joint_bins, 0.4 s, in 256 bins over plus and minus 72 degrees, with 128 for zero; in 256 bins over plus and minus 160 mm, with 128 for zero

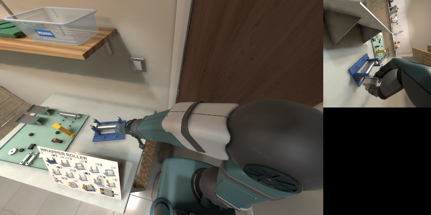R joints -69 6 135 -8 -47, 240 439 240, 52 13 -84, -26 97 -1, 17, tips 15 29 125, 21 61 126, 4 62 126. Torso joints 660. Base. Camera 12 188 804, 59 13 -80, 21 -98 0

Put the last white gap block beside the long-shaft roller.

130 153 99 130 128 6 128 128 128 128 128 128 128 128 128 128 128 128 128
